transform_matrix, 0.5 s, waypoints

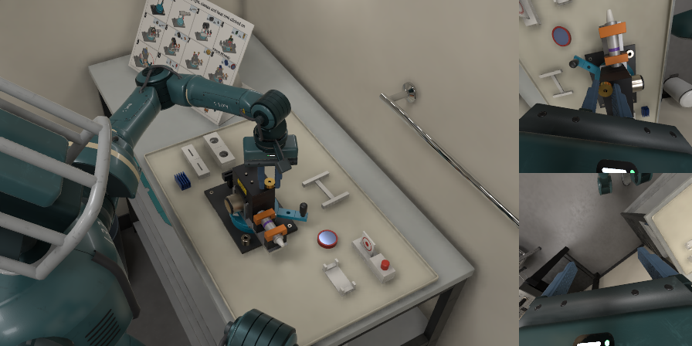R 371 -189 1167, 0 0 -100, 0 100 0, 110. L 374 380 1015, 0 0 -100, -100 -9 0, 23. Base. Camera 376 -473 1935, -2 69 -72, 100 3 0
right matrix: -1.000 0.000 0.000 0.371 0.000 1.000 0.001 -0.189 0.000 0.001 -1.000 1.167; gripper: 0.110
left matrix: 0.092 -0.996 0.000 0.374 -0.996 -0.092 0.002 0.380 -0.002 -0.001 -1.000 1.015; gripper: 0.023
base: 0.000 0.000 0.000

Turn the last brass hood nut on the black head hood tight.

right matrix: -1.000 0.000 0.000 0.371 0.000 1.000 0.000 -0.189 0.000 0.000 -1.000 1.168
left matrix: -0.852 -0.524 0.001 0.373 -0.524 0.852 0.006 0.381 -0.004 0.005 -1.000 1.016; gripper: 0.000
